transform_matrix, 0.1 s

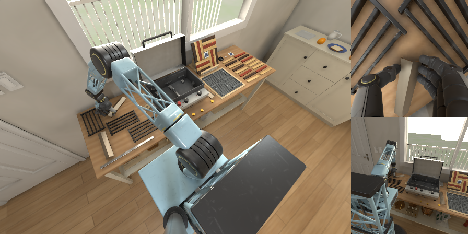R 829 237 27, 5 4 -100, 79 60 7, 45, tips 0 -35 176, 30 32 177, 0 33 178, -30 33 178. Base. Camera -5 161 954, 42 -32 -85, -60 -80 0
matrix: -0.604 0.795 0.054 0.829 0.797 0.603 0.041 0.237 0.000 0.068 -0.998 0.027; gripper: 0.045; thumb: 0.000 -0.035 0.176; index: 0.030 0.032 0.177; middle: 0.000 0.033 0.178; ring: -0.030 0.033 0.178
base: 0.000 0.000 0.000

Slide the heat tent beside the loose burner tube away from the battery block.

matrix: -0.671 0.740 0.043 0.817 0.741 0.670 0.050 0.251 0.008 0.066 -0.998 0.025; gripper: 0.030; thumb: 0.000 -0.032 0.175; middle: 0.000 0.030 0.178; ring: -0.030 0.032 0.178
